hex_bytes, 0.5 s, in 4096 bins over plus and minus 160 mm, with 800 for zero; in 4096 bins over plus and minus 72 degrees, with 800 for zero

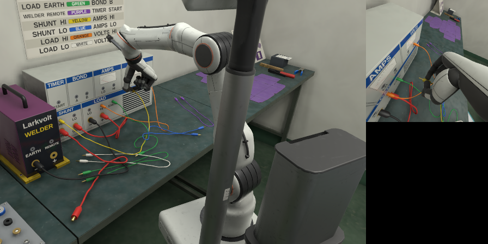R -184 527 1188, -31 95 5, 65 17 74, 0, tips 23 53 154, 26 77 157, 9 64 89, -14 61 79, -31 60 72. Base. Camera 717, 4 49 87, 100 -8 0

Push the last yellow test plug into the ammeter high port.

84F7FA8A880A7FD7EFFFF7FE7E98137F282081F800800800800800800800800800800800800
